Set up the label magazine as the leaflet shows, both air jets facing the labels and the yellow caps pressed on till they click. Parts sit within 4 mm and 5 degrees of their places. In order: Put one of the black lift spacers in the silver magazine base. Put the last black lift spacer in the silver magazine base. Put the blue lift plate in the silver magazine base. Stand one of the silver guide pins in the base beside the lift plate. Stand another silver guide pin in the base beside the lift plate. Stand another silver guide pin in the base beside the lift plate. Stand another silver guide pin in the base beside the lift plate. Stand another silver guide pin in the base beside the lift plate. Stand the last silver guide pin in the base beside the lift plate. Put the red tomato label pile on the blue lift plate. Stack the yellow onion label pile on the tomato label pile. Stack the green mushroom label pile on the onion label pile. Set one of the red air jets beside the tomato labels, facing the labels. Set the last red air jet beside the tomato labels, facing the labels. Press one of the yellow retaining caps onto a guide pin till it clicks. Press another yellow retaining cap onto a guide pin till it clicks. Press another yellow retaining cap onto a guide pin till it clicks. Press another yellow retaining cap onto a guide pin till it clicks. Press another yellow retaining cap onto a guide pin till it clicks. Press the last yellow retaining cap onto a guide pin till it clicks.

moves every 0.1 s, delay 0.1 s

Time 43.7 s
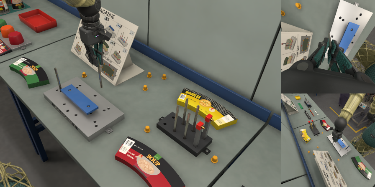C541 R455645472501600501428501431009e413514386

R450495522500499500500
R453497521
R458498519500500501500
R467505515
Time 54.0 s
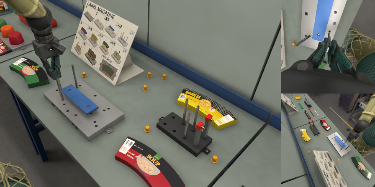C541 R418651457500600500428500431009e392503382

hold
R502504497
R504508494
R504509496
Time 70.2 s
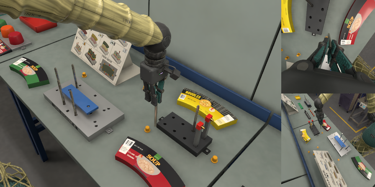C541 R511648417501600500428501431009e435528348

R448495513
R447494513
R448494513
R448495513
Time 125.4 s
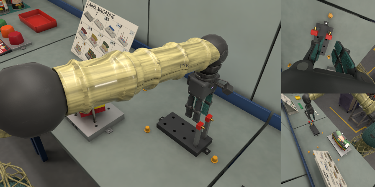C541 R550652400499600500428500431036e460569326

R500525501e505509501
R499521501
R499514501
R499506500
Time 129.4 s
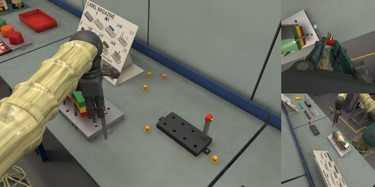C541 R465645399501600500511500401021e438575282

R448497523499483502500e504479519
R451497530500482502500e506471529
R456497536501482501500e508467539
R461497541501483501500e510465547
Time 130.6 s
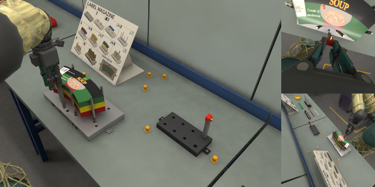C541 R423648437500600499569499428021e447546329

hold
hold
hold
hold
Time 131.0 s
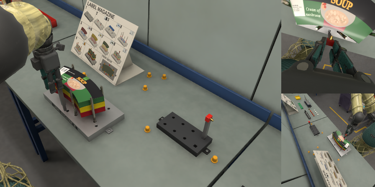C541 R422651438500600500569500428021e448546330

R500500501
hold
hold
hold
R502504502
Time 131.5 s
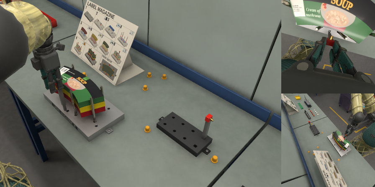C541 R423651438500600500569500428021e448546331

R505508505
R504509505
R502508502
R500508500
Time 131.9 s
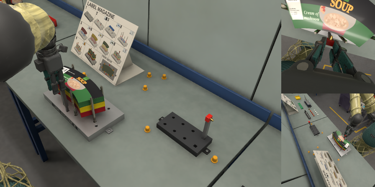C541 R424655439500600500569500428021e449547333

R499509499
R499511500
R499512500
R499510500
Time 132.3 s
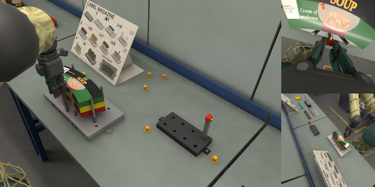C541 R424659439500600500569500428021e450548335

R499507499
R499505499
hold
R500505500
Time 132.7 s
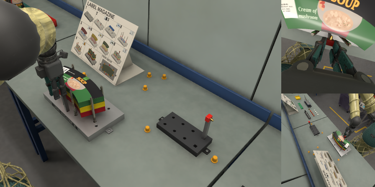C541 R424660439501600501569500428021e450548336

hold
R500505500499500501515
hold
R500504500
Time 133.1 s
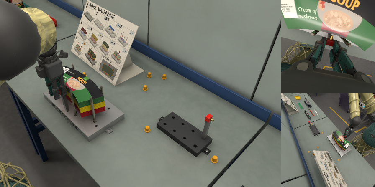C541 R424661439501600500569500428028e450548336

R500498500
R499494500
R499486500
R502478500500501500500e494497487
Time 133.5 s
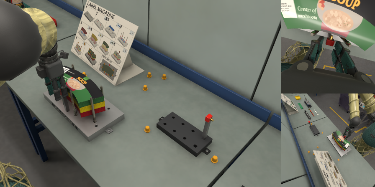C541 R424659439500600500569500428036e450548335

R509469498500503500500e492497480
R518464496500506500500e490497476
R529471494500510500500e492500477
R539481493500513500500e496505479
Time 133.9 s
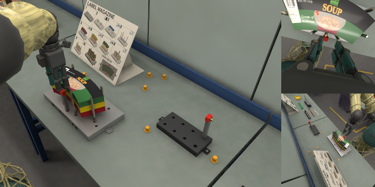C541 R430646438500600500565500424036e447547328

R547490491499516500500e499508482
R552495489499517500500
R552497489500517499500
R553497490500518499500
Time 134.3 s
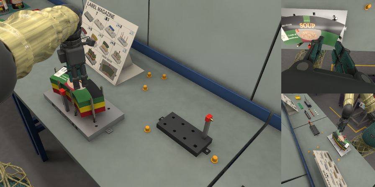C541 R453642433499600500542501409036e446551318

R553498490499518499500
R554498489499518499500e503507495
R552498489500517499500
R552498489500518499500
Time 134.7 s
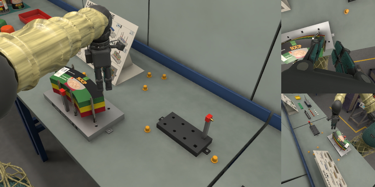C541 R473641428499600500520500402036e447553316

R553498490500518499500
R553497491499517499500
R553497490499518499500e506503508
R553497489500518498500e507505509
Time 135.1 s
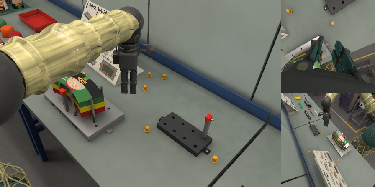C541 R499640423499600500490500401036e449555317

R553499489500518498500e508504511
R553498490500518499500e508503515
R553497491499518499500e509504517
R553497490499517499500
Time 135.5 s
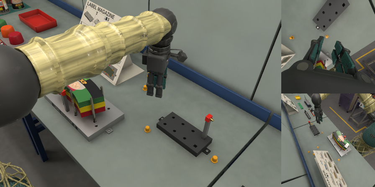C541 R522639418499600500463500407036e453558323

R553498490500517499500
R553499490500518499500
R550501491499517498500
R548505492499516498500
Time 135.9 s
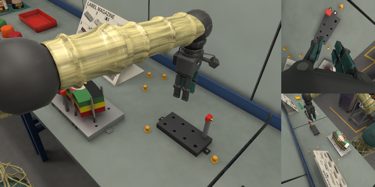C541 R542638413499600500443499418036e456560330

R541516493500514499500
R532528494500511499500e515522515
R521534496500507499500
R511535498
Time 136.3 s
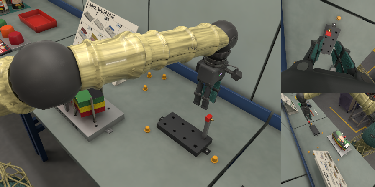C541 R558646410499600500429499430036e462567340

R503530501
R499526501
R499521501
R499515500
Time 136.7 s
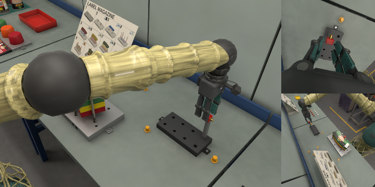C541 R560659409499600500428500430036e466572341

R499508501
hold
hold
hold
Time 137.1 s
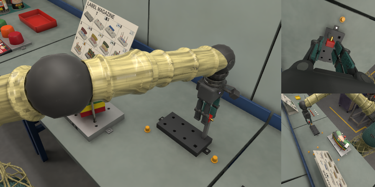C541 R560662410500600500428500430036e466574342

hold
R499499499500501500500
R498499499500501500474
hold
hold
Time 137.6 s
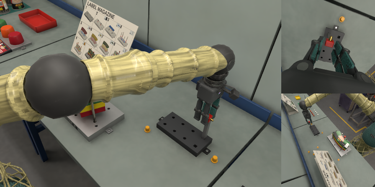C541 R560662409500600500428500431021e466573341

hold
R500498500
R500488500
R499476501
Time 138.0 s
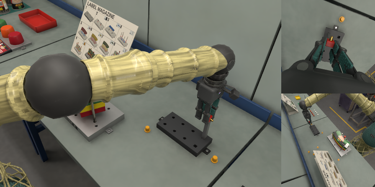C541 R560662409499600500428500431021e466573341

R494464504499502499500e493485498
R488458508499505499500
R478463513499509500500
R469472518500513500500
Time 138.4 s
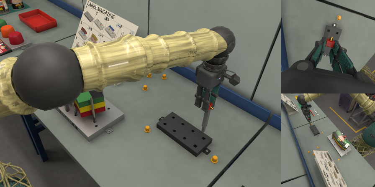C541 R557647411501600500424500435021e463567340

R462484523500516500500
R458491525500518501500e487479500
R457495526500519501500e488481502
R457495527500519501500e487479505
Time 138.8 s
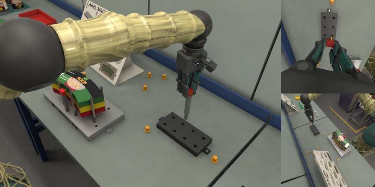C541 R540641421501600500410501456021e457557340

R457495526500518501500e487478507
R456496526500518500500e486478509
R457496526500519500500e485478511
R457496526500519501500e485478514
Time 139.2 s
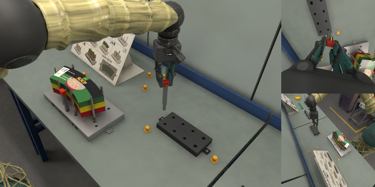C541 R522639432501600500402501482021e451547342

R458496526500518501500e485478516
R458495526500518500500e483478517
R457495526500519500500e482478519
R457495526500519501500
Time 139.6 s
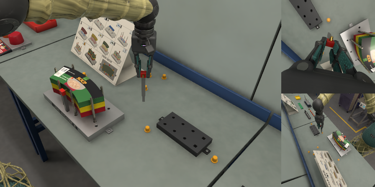C541 R504637444501600500401501510021e444537349

R457496526500518501500
R457496526500518500500
R457496526500519500500
R457496526500519500500e478481525
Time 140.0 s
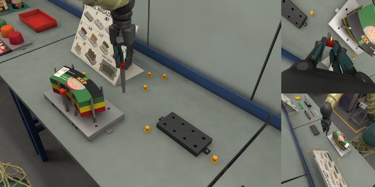C541 R483635456501600500409501541021e431524362

R458496526500518500500
R459499525500518501500
R461509523500517501500
R466520521500514500500
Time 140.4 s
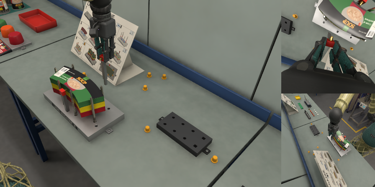C541 R467635466500600500421500562021e424519371

R476531515500510500500
R486535509501506501500e504506522
R494529503501503501500e508508512
R499518500e506506507
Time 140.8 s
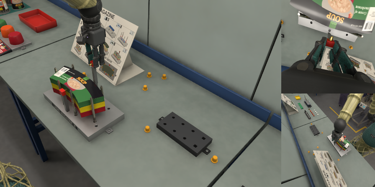C541 R458648472500600500430500572021e419518384

R499508500e503503503
R499501500e501501501
hold
hold
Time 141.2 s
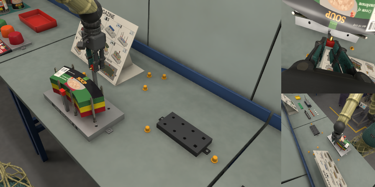C541 R458651472500600500431500572021e421519385

hold
hold
R496503498
R494507496
R495509496
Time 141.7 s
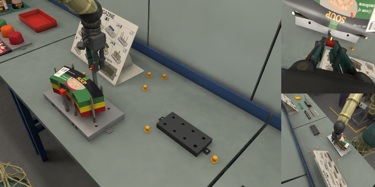C541 R457653471500600500430500572021e421519386

R497508498
R499508499
R500509500
R500512501
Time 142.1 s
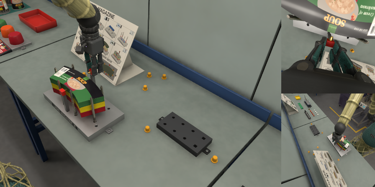C541 R456656470500600500430500572021e421519387

R500514501
R500511501
R500506501
R500502501
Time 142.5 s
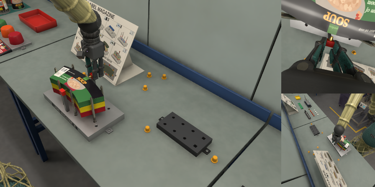C541 R456661470500600499430500572021e423521390

hold
hold
R500500501501500500515
hold
R500498500
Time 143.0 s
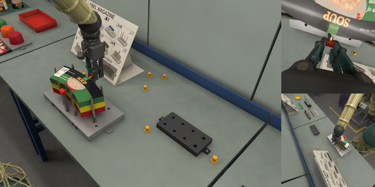C541 R456662470500600499430500572022e423522390

R500496500
R501488501500501499500
R505479502500502499507e496495491
R513472506500505500500
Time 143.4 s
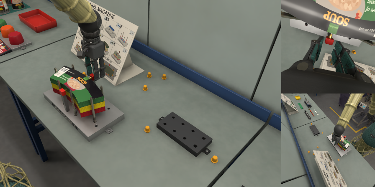C541 R457658471500600500431500573040e421520388

R523471510500509500500
R533480514500512500500
R538491516500514500500
R542504517500515500500
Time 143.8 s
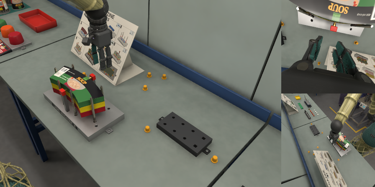C541 R468648475500600500442500582043e423522390

R545512517500516500500e518522524
R546516517500517500500e521526525
R546516518500517499500e519526526
R547516518500517499500
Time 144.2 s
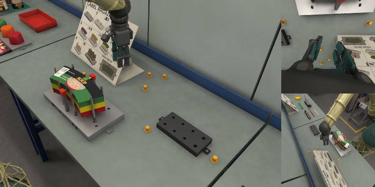C541 R485652482499600500461500592043e429529398

R547516519500517499500
R546517519500517499500
R546517520501517499500
R546517522501517499500
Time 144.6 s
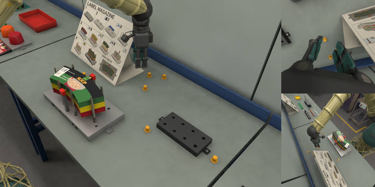C541 R506658489499600499486501599043e437543410

R545517522500517499500
R542517525500517499500e517548527
R539518526500516498500
R534524522501514498500
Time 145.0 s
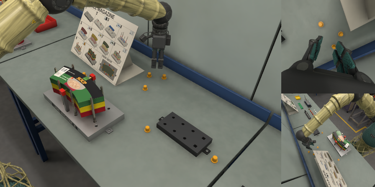C541 R525665499499600499511501599043e445562423

R525531518501511499500
R514533511500506499500
R507533505500503499500
R502529502
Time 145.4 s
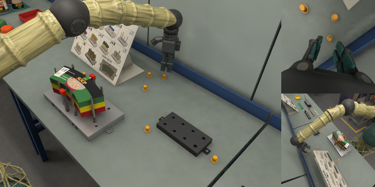C541 R536677506499600499527501596043e450583432

R500526501
R499520500
R499515500
R499506500
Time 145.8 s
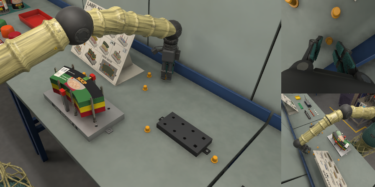C541 R537689507500600500528501596043e451590433

hold
hold
R500500500
hold
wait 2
